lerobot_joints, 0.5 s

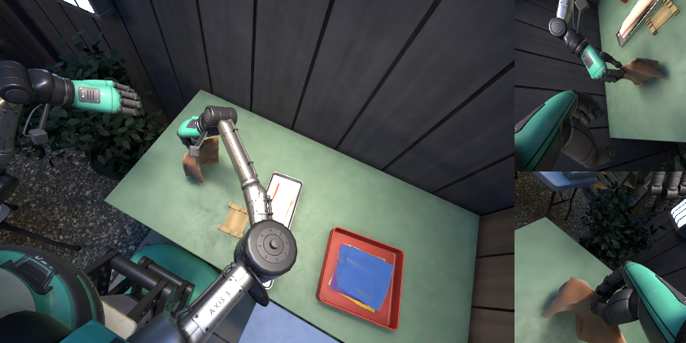R joints 76 24 -79 75 100 -63 -50, 514 19 907, -1 -1 -100, -3 100 -1, 0, tips 16 38 124, 20 54 126, 4 52 126, -13 48 122, -28 49 109. L joints 24 33 -6 131 -134 90 142, 469 195 1030, 44 22 -87, -46 89 0, 52, tips 15 -13 124, 21 -80 125, 4 -80 125, -13 -80 122, -28 -82 109. Torso joints 286. Base. Camera 238 -305 1560, 41 15 -90, 45 -89 5
{"right_j1.pos": 75.6, "right_j2.pos": 24.0, "right_j3.pos": -78.9, "right_j4.pos": 74.8, "right_j5.pos": 99.9, "right_j6.pos": -62.8, "right_j7.pos": -49.6, "right_grip.pos": 0, "right_thumb_x.pos": 15.6, "right_thumb_y.pos": 38.1, "right_thumb_z.pos": 124.1, "right_index_x.pos": 20.4, "right_index_y.pos": 53.6, "right_index_z.pos": 125.8, "right_middle_x.pos": 4.3, "right_middle_y.pos": 51.7, "right_middle_z.pos": 125.8, "right_ring_x.pos": -12.6, "right_ring_y.pos": 48.3, "right_ring_z.pos": 122.2, "right_little_x.pos": -27.8, "right_little_y.pos": 48.9, "right_little_z.pos": 109.2, "left_j1.pos": 23.6, "left_j2.pos": 33.0, "left_j3.pos": -5.9, "left_j4.pos": 130.6, "left_j5.pos": -133.6, "left_j6.pos": 90.2, "left_j7.pos": 142.1, "left_grip.pos": 54, "left_thumb_x.pos": 15.1, "left_thumb_y.pos": -13.3, "left_thumb_z.pos": 124.3, "left_index_x.pos": 20.7, "left_index_y.pos": -80.3, "left_index_z.pos": 125.0, "left_middle_x.pos": 3.5, "left_middle_y.pos": -80.1, "left_middle_z.pos": 125.3, "left_ring_x.pos": -12.7, "left_ring_y.pos": -80.4, "left_ring_z.pos": 122.0, "left_little_x.pos": -27.6, "left_little_y.pos": -82.4, "left_little_z.pos": 109.2, "t1.pos": 286.4, "forward.pos": 0.0, "left.pos": 0.0, "turn_left.pos": 0.0}

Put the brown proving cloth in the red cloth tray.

{"right_j1.pos": 78.1, "right_j2.pos": 26.0, "right_j3.pos": -77.3, "right_j4.pos": 78.8, "right_j5.pos": 100.1, "right_j6.pos": -65.3, "right_j7.pos": -45.8, "right_grip.pos": 0, "right_thumb_x.pos": 16.8, "right_thumb_y.pos": 57.2, "right_thumb_z.pos": 116.7, "right_index_x.pos": 19.8, "right_index_y.pos": 41.4, "right_index_z.pos": 120.5, "right_middle_x.pos": 4.6, "right_middle_y.pos": 45.1, "right_middle_z.pos": 122.6, "right_ring_x.pos": -12.1, "right_ring_y.pos": 48.3, "right_ring_z.pos": 121.3, "right_little_x.pos": -27.7, "right_little_y.pos": 48.9, "right_little_z.pos": 109.2, "left_j1.pos": 23.6, "left_j2.pos": 33.0, "left_j3.pos": -5.8, "left_j4.pos": 130.6, "left_j5.pos": -133.6, "left_j6.pos": 90.2, "left_j7.pos": 142.1, "left_grip.pos": 54, "left_thumb_x.pos": 15.4, "left_thumb_y.pos": -13.6, "left_thumb_z.pos": 124.3, "left_index_x.pos": 20.6, "left_index_y.pos": -80.4, "left_index_z.pos": 125.0, "left_middle_x.pos": 3.6, "left_middle_y.pos": -80.1, "left_middle_z.pos": 125.2, "left_ring_x.pos": -12.7, "left_ring_y.pos": -80.6, "left_ring_z.pos": 122.0, "left_little_x.pos": -27.6, "left_little_y.pos": -82.6, "left_little_z.pos": 109.2, "t1.pos": 286.4, "forward.pos": 0.1, "left.pos": -0.1, "turn_left.pos": 0.0}
